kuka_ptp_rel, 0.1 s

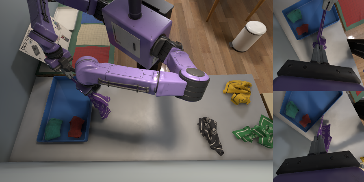R joints 131 34 72 103 -30 -92 -5, 469 -61 1161, 12 19 -98, -99 -9 -14, 2. L joints 132 41 70 107 101 86 -49, 457 73 1161, 9 -30 -95, -99 -11 -6, 2. Torso joints 774. Base. Camera 526 426 1757, -31 -28 -91, -65 76 -1

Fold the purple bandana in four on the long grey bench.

R: GRIP(0.2)
L: GRIP(1.5)
